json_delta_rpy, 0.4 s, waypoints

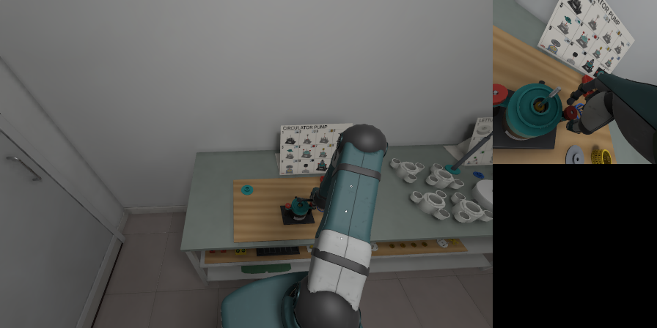R 498 -258 871, 0 0 -100, 85 -53 0, 14, tips 4 27 124, 26 67 125, 7 45 69. Camera 18 158 1739, 67 -12 -73, -18 -98 0

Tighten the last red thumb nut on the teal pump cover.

{"arm": {"position": {"x": 0.1, "y": -0.1, "z": -0.1}, "rotation": {"roll": 0.0, "pitch": 0.2, "yaw": -0.6}, "grip": 0.00, "thumb": {"thumb_x": 3.7, "thumb_y": 17.2, "thumb_z": -1.0}, "index": {"index_x": -1.6, "index_y": -17.4, "index_z": -3.2}, "middle": {"middle_x": 0.0, "middle_y": 0.0, "middle_z": -0.8}}}
